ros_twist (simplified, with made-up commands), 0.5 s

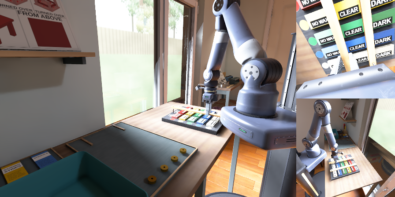R 135 -251 77, 0 0 -100, -70 -71 0, 23. Base. Camera 603 597 395, -12 -96 -24, -99 13 -1

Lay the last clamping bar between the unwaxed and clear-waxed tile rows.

twist: {linear: {x: 0.000, y: -0.001, z: -0.004}, angular: {x: 0.00, y: 0.00, z: -0.02}}
gripper: {position: 0.014}
cmd_vel: {linear: {x: 0.000, y: 0.000}, angular: {z: 0.000}}
